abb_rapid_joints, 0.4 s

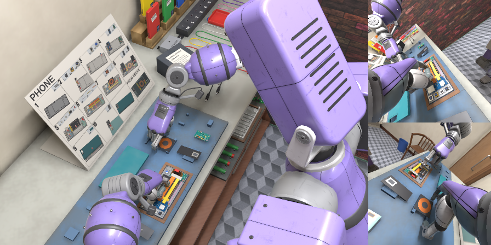R joints 90 48 -85 84 110 -53 -71, 510 -148 26, 8 3 -100, -1 100 3, 41, tips 14 7 114, 15 84 115, 6 43 74, -10 40 66. L joints 94 44 -93 105 91 -48 -36, 426 53 36, 0 4 -100, -1 100 4, 0, tips 33 -78 94, 29 -110 121, 5 -40 64, -10 -38 59. Torso joints 444. Base. Camera 91 491 1057, 29 -56 -78, -88 -47 0
T_ROB_R: MoveAbsJ [90.3,47.6,-84.7,83.8,110.5,-53.0,-70.6], vmax, fine, tool0;
T_ROB_R: g_MoveTo 41.5;
T_ROB_R: Set_thumb [13.9,7.1,114.5];
T_ROB_R: Set_index [14.9,83.8,115.0];
T_ROB_R: Set_middle [5.7,43.3,74.0];
T_ROB_R: Set_ring [-10.3,39.9,66.2];
T_ROB_L: MoveAbsJ [94.3,44.0,-92.5,105.1,91.2,-47.7,-35.8], vmax, fine, tool0;
T_ROB_L: g_MoveTo 0.0;
T_ROB_L: Set_thumb [32.8,-77.9,94.2];
T_ROB_L: Set_index [28.8,-109.9,121.3];
T_ROB_L: Set_middle [5.3,-40.5,63.5];
T_ROB_L: Set_ring [-9.8,-37.6,59.1];
Set_torso [444.1];
Set_base [0.0,0.0,0.0];

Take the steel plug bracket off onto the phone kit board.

T_ROB_R: MoveAbsJ [91.9,48.4,-84.8,85.2,110.7,-53.8,-69.2], vmax, fine, tool0;
T_ROB_R: g_MoveTo 38.6;
T_ROB_R: Set_thumb [15.2,9.8,113.9];
T_ROB_R: Set_index [14.9,83.6,114.9];
T_ROB_R: Set_middle [5.7,43.3,74.2];
T_ROB_R: Set_ring [-10.3,39.9,65.5];
T_ROB_L: MoveAbsJ [94.1,43.9,-92.6,104.9,91.2,-47.7,-35.9], vmax, fine, tool0;
T_ROB_L: Set_thumb [32.8,-78.4,93.9];
T_ROB_L: Set_ring [-9.9,-37.6,59.0];
Set_base [0.1,-0.1,0.0];
